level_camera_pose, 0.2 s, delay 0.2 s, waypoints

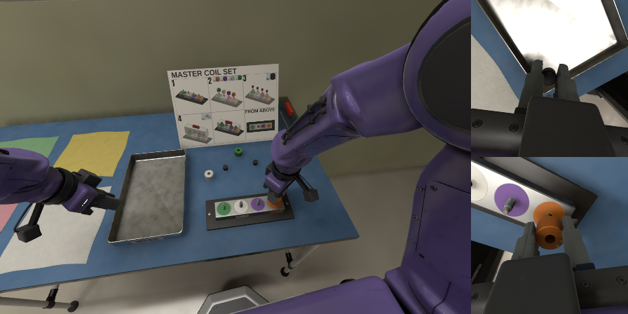R 125 523 287, 0 100 0, 72 0 69, 32. L -317 449 228, 17 95 26, 84 0 -54, 18. Base. Head -12 50. Camera 603, 0 77 64, 100 0 0
R531631322500600500572500569032 L421612307517595526584500446018 B500500500 E500500

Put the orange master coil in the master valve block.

R531635322500600500572500569022 L421612307517595526585500447000
